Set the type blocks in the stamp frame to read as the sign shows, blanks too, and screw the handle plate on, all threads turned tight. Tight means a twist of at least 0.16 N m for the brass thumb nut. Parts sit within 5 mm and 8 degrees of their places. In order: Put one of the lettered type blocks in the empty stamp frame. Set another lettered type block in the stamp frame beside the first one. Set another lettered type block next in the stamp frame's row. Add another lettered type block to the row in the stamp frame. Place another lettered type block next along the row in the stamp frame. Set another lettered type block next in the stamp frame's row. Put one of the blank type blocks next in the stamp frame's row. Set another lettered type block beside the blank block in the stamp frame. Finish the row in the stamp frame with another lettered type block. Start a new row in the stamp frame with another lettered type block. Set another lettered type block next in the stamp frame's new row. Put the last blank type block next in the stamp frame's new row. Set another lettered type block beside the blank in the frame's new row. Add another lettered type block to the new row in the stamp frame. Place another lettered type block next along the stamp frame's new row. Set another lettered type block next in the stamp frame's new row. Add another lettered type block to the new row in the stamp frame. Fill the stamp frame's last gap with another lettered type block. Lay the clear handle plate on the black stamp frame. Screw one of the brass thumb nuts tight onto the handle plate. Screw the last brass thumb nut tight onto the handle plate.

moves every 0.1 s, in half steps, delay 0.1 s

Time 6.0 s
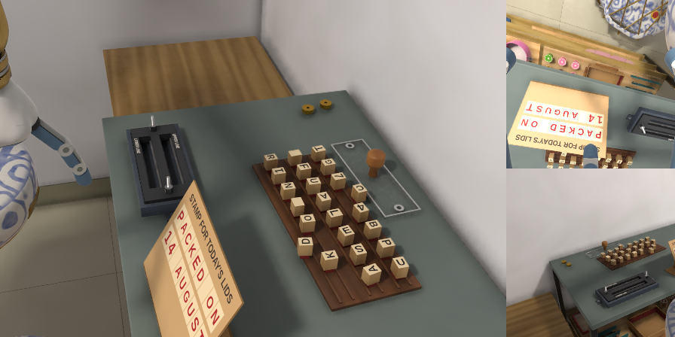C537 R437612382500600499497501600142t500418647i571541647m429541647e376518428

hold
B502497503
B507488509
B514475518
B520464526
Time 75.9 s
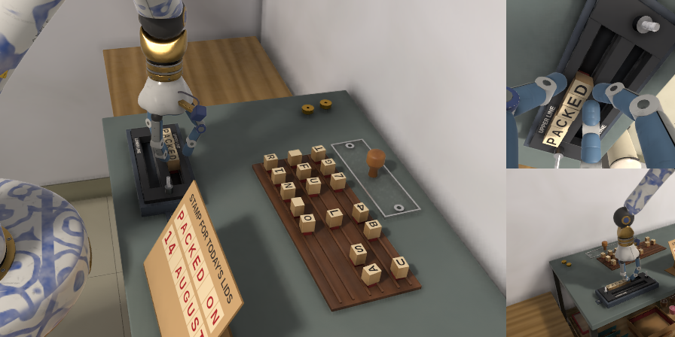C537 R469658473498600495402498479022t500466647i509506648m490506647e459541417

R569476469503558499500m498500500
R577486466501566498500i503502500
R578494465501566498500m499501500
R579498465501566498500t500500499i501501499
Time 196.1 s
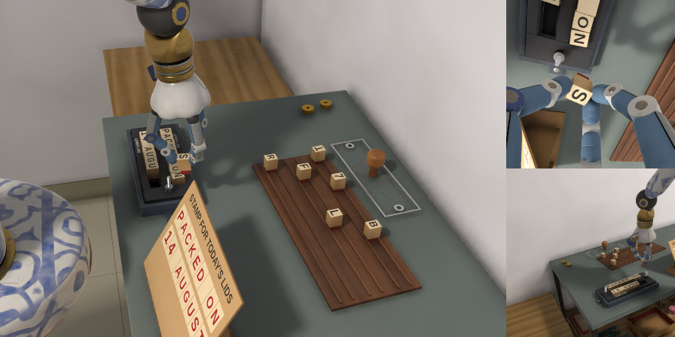C537 R478647456513599501599487508015t500471647i508505648m492505647e432525416

R430538539501474498500
R459540524500488500500
R486534506
R500518500502500501500
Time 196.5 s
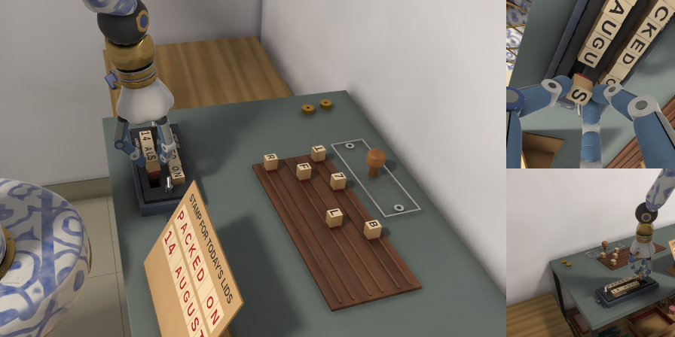C537 R466655463514599503596486524015t500471647i508505648m492505647e429527421

hold
R500500500
hold
hold
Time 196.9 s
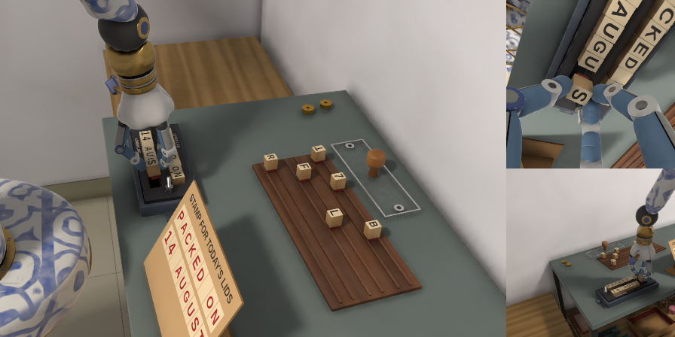C537 R466656463514599504596486524015t500471647i508505648m492505647e430528422

R501504498501500498500
R500510500503498495500
R497510501503498495500
R498510499503498495500
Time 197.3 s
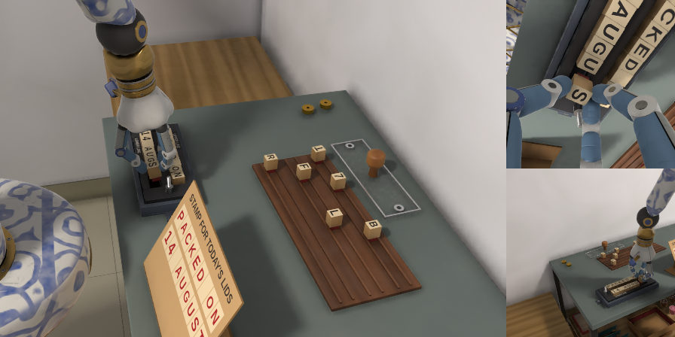C537 R466658463516599505595483525015t500471647i508505648m492505647e429528423

R499510502
R499508502
R500504500
R498502499
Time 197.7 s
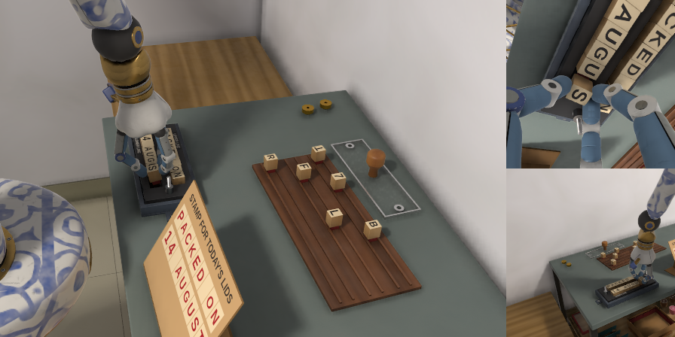C537 R466659463518598506595481525015t500471647i508505648m492505647e429529425

R498502499
R500504500499500502500
R502506501497500510500
R504506502497500516500
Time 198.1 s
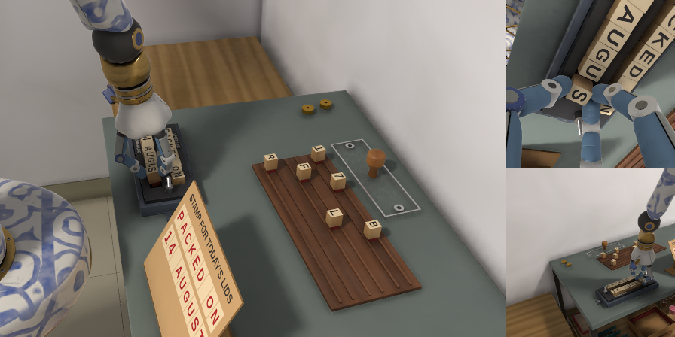C537 R466660463516599506595483526015t500471647i508505648m492505647e429529426

R507508504496500518500
R505506504497500516500
R501506507
R499504506501500503500
